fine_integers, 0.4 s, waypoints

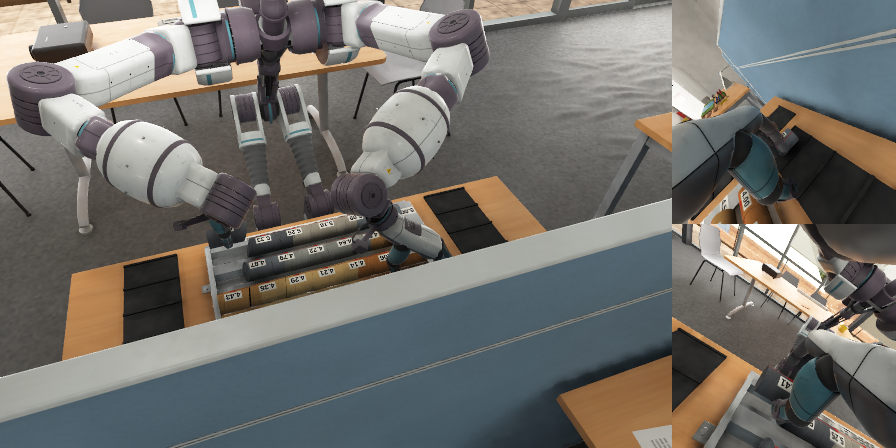R 607 -254 97, -10 -1 -100, -100 0 10, 41, tips 22 28 153, 30 89 154, 6 90 155. L 873 118 93, 3 6 -100, -36 -93 -7, 49, tips 21 -23 153, 29 -93 155, 6 -93 154. Base. Camera 1406 -232 873, -67 21 -71, 31 95 -1
60707,-25424,9729,21732,-21627,-999,4064,2163,2828,15290,3012,8907,15420,619,8957,15463,87314,11799,9329,-30218,5653,-245,4922,2149,-2329,15312,2949,-9291,15493,578,-9290,15411,0,0,0

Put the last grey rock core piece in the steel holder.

60700,-25448,9437,21733,-21656,-1056,2565,2422,5707,14481,2959,6987,14927,650,7837,15139,90295,21861,7620,-30475,716,8,4957,2160,-2299,15311,2947,-9394,15442,577,-9393,15409,9,14,0
